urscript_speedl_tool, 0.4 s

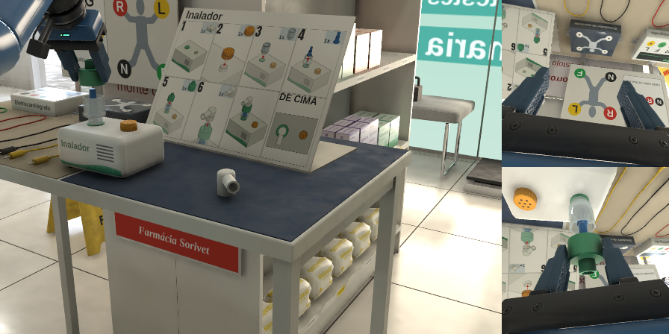R -287 176 1052, 9 82 57, -99 0 15, 46. L -398 54 1208, 35 82 45, -79 0 61, 94. Camera 349, 0 32 95, 100 0 0

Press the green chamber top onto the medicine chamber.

speedl(in_tool([0.008, 0.001, 0.021, 0.02, 0.15, -0.01]), a=5) # right
rq_move(158) # right
speedl(in_tool([0.000, 0.000, 0.000, 0.00, 0.00, 0.00]), a=5) # left
rq_move(0) # left
